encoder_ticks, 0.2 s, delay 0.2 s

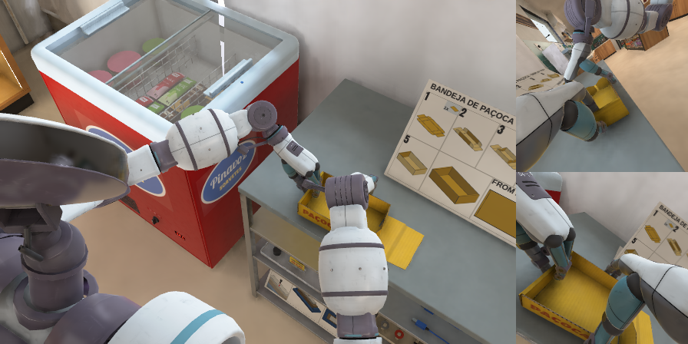R joints 46 25 -23 107 14 -83 32, 739 -196 44, 0 0 -100, 100 -7 0, 119, tips 22 -23 146, 30 139 148, 5 139 149. L joints 70 20 -50 72 91 -69 -67, 751 -57 28, -3 -26 -97, 8 96 -26, 0, tips 22 -60 150, 23 -85 154, 9 -57 79. Torso joints 467. Base. Camera 7 -383 1122, 52 34 -78, 50 -86 -4
2568,2338,1781,3260,2206,1108,2410,119,22,-23,146,30,139,148,5,139,149,2849,2271,1481,2864,3086,1264,1291,0,22,-60,150,23,-85,154,9,-57,79,467,0,0,2048

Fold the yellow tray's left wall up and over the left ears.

2566,2338,1781,3259,2205,1110,2410,119,22,-22,147,30,140,147,5,140,149,2875,2281,1475,2899,3096,1250,1333,16,22,-33,152,22,-99,154,9,-54,87,469,0,0,2048
